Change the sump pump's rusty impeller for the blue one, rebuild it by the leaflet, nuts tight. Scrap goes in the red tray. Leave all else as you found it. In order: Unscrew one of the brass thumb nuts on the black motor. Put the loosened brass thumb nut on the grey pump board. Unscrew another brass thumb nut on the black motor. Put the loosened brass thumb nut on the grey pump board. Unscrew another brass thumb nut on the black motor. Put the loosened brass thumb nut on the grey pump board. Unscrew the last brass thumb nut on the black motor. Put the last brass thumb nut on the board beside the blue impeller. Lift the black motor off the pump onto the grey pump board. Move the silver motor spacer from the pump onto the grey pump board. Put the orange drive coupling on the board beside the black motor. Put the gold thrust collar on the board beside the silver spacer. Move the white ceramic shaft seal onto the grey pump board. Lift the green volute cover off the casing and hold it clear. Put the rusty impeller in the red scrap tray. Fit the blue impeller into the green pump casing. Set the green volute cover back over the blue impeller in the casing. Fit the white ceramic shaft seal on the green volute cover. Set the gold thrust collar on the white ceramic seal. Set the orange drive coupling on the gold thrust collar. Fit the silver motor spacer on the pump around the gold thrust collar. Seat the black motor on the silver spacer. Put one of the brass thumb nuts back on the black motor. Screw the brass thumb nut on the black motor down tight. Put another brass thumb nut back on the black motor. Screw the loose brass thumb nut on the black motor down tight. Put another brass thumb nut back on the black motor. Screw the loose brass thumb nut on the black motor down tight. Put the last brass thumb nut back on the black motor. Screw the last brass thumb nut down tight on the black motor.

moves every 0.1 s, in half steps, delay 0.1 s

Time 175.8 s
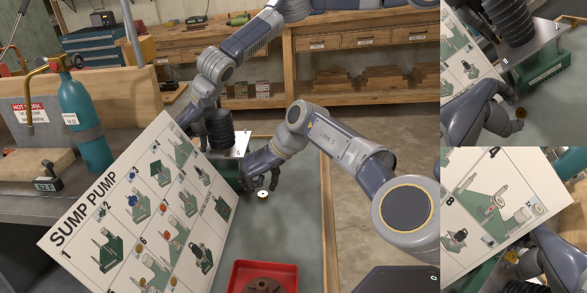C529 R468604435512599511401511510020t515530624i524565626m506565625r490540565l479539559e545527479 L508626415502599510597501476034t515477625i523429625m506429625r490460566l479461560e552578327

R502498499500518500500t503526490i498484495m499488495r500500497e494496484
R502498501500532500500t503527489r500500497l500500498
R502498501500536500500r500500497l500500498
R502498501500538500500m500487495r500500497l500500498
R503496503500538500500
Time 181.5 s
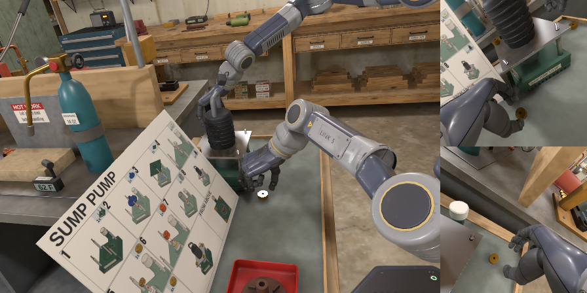C529 R480613488500600493405503531034t515522624i524571625m506571625r491541566l479539559e571530513 L508626416502599510597501476034t515477625i523429625m506429625r490460566l479461560e553578327

R518560526496490505500e521542508
R507536510
R502510501
hold
hold
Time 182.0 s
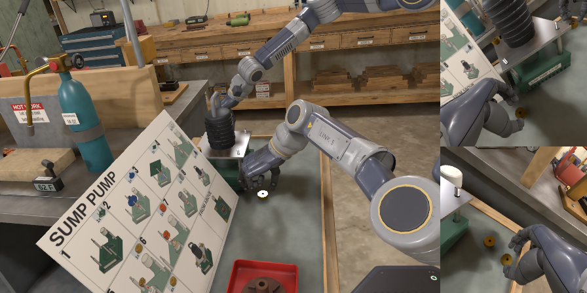C529 R484626495497599490403500524034t515522624i524571625m506571625r491541566l479539559e577538517 L508626416502599510597500476034t515477625i523429625m506429625r490460566l479461560e552579327

hold
hold
hold
hold
R503512497m500499500
R503528497t500505499i500498500m500497499r500500499
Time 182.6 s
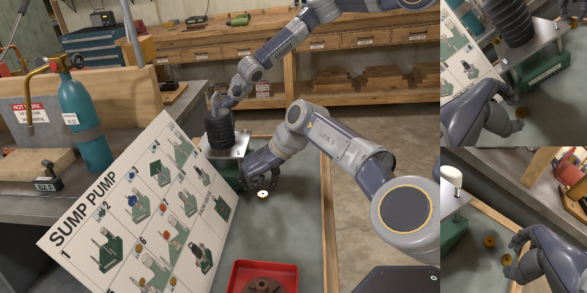C529 R484627495497599490403500524034t515522624i524571625m506571625r491541566l479539559e577539517 L508626415502599510597501476034t515477625i523429625m506429625r490460566l479461560e552579327

R503528497t500502500i500499500m500499500r499500500
R502520499t500504500i500498500m500498500r500500499
R502512499t500501500i500497500m500497500r500500501
Rt500503500i500496500m500495500
R502500499t500503500i500496500m500495500
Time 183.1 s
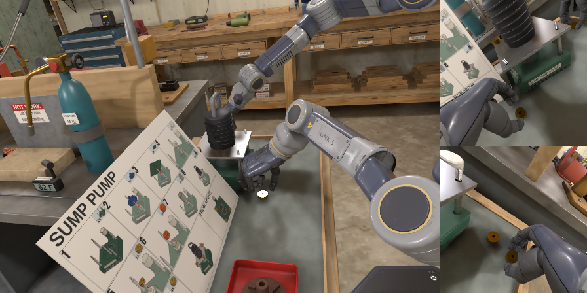C529 R484632495497599490403500524026t515526624i524568625m506567625r490540566l478539559e577543515 L508626416502599510597501476034t515477625i523429625m506429625r490460566l479461560e552579327

R502498499i500496500m500495500
Rt500498500i500496500m500500499
Ri500495500m500501499
Ri500495500m500501500
Rt500503500i499500500m500499500r500500499
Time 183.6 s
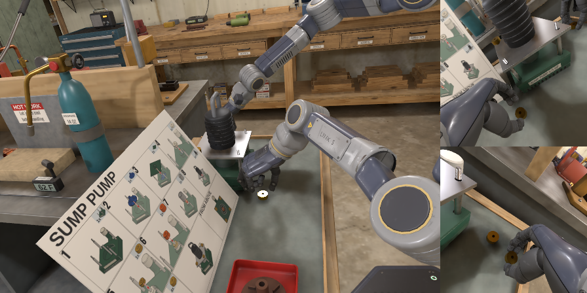C529 R484632495497599490403500524023t515525624i524562626m506565625r490540566l478539559e577543515 L508626416502599510597501476034t515477625i523429625m506429625r490460566l479461560e552579327

Rt501508499i499499499m500497499r500500498l500500499
Rr500500497l501500497
R502494499i500496499m500497500r500500497
R503488497t500507498m500496499r500500497l501500498
R504470495500506500500t500509498i499495499r500500497l500500498e498484501
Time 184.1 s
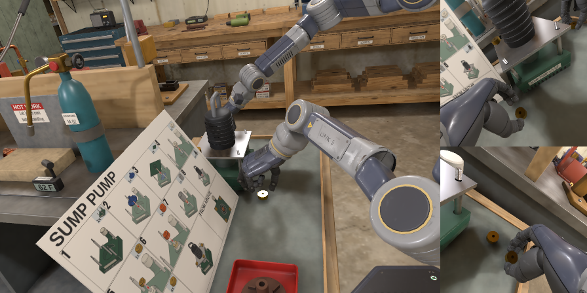C529 R484632495497599490403500524021t515527624i524562625m506564625r490540563l479540557e577543516 L508626416502599510597501476034t515477625i523429625m506429625r490460566l479461560e552579327

R505450491500514500500i499495498m500495498r500500497l500500498e500472506
R509440482500524500500t501510498i499494498r500500497l500500498e502470507
R514438471500532500500r500500497l500501498
R516438465502536501500t502512497m499495498l500501498
R520442460500536500500t502513497i499494498m499494498r500501498l500501498
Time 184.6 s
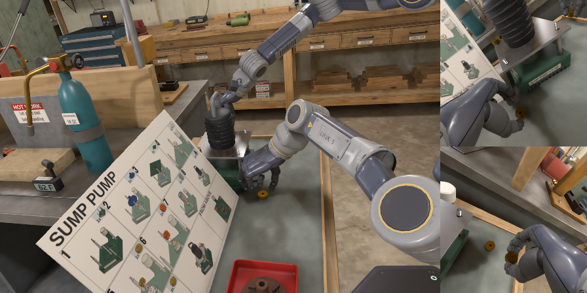C529 R487616490495599491412500547020t515528624i524561625m506564625r491540558l479540553e578536517 L508626416502599510597501476034t515477625i523429625m506429625r490460566l479461560e552579327

R521444456500536500500t502514496i499493498m499493498l500501498e480480490
R524450453501536498500r499501499e469478483
R525454449501534498500r499501499l500501499e463482477
R526460445500534500500
R529466442500536500500
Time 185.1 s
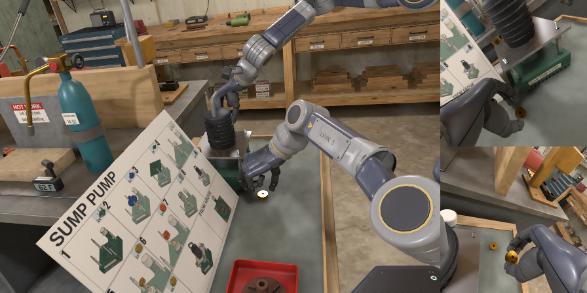C529 R492604479492599493430499571019t515528624i524561625m506563625r490542557l478542551e573531514 L508626415502599510597500476034t515477625i523429625m506429625r490460566l479461560e552579327

R530474438501536498500r500502499
R531484436501536498500e449502454
R531492436498534499500
R530496438500534500500
R528500444501530498500
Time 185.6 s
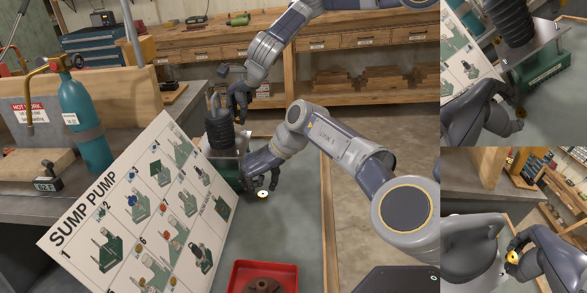C529 R501599460490599496461499592019t515528624i524562625m506563625r490543556l478542551e558533501 L508626415502599510597501476034t515477625i523429625m506429625r490460566l479461560e552579327

R518500466501518498500t500509498i499494498m501495498
R507500490500506500500
hold
Ri499495499
hold
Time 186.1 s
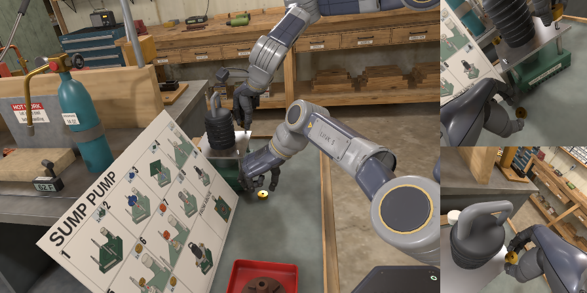C529 R503599456490599497468500595019t515528624i524561625m507563625r490543556l478542551e555535497 L508626415502599510597501476034t515477625i523429625m506429625r490460566l479461560e552579327

hold
R502502501
R501508504
R501512504
R502512501
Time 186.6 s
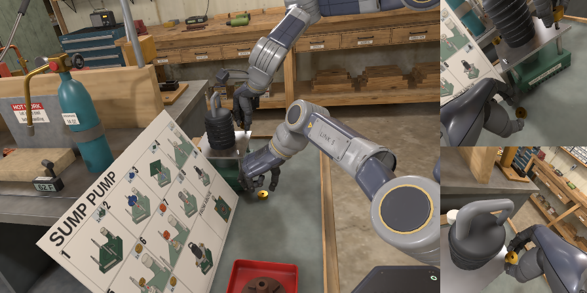C529 R503600457490599497468500595019t515528624i524561625m507563625r490543556l478542551e556536498 L508626415502599510597501476034t515477625i523429625m506429625r490460566l479461560e552579327

R502512499e499502498
R502510499t501508499i499496499m499496499e499502498
R502506499t500503500i500499500m500499500e499502498
Rt500499500i500501500m500501500e499502498
Rt500498500i500502500m500502500
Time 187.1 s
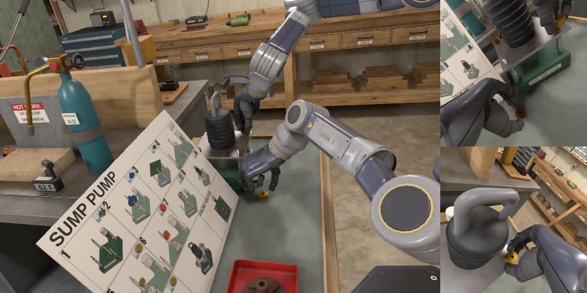C529 R503603457490599497468500595021t515527625i524562626m507564626r490543556l478542551e556537498 L508626415502599510597501476034t515477625i523429625m506429625r490460566l479461560e552578327

Rt500497500i500503500m500503500
Rt500496500i500504500m500504500
R504500499i500507500m500505500r500498504l500498504
R523498507r500499503l500499503
R541496516r500498506l501498505
R527498530i499501500r500499504l500500503e521494527
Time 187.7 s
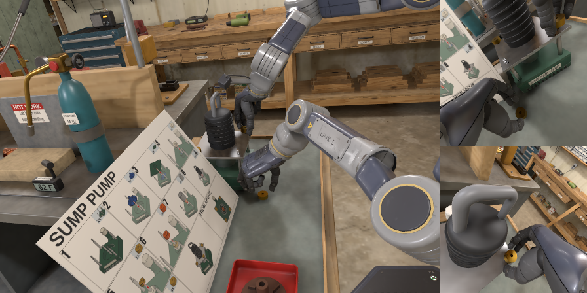C529 R504603457490599497468500595032t514523625i524570626m507571626r490542559l478541553e556537499 L508626415502599510597501476034t515477625i523429625m506429625r490460566l479461560e552578327

R493500538r500500504l500500503e515492519
R449498512r500500502l500500502e487494486
R424498476r500500502e460500451
R450498436t508502500r500500502l501500501e455508439
R496496418t520508501r500500502l501500501e463508446
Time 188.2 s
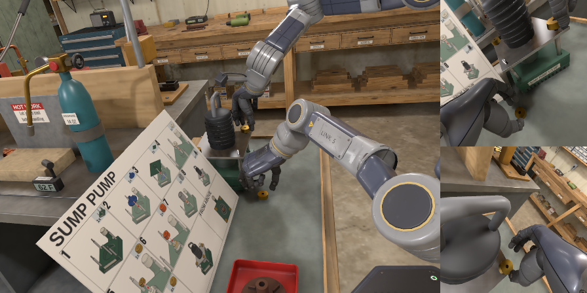C529 R499603459491600497468500595042t503514624i523571626m507571626r490541564l478540558e554536495 L509626416502599510597501476034t515477625i523429625m506429625r490460566l479461560e552579327

R557500454500502500500t508506500r500499501e494508490
R586498512t501501500r500499501l500499501e526502539
R562502559t498500500m497490497 L508496502500500500500
R512502574m498487497
R449498542i499496499m499498499 L504496499
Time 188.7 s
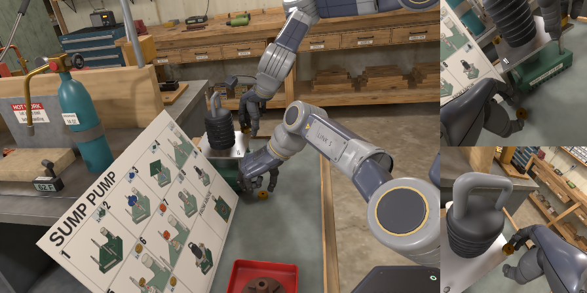C529 R508603457490599497468500595036t516523624i524575626m507573626r490540566l478539559e557537500 L508626415502599510597500476034t515477625i523429625m506429625r490460566l479461560e552579327

R416500487m500501500e464496457
R447500437e453498439
R496496420t518509501
R556500456t507505500
R586496512t501501500
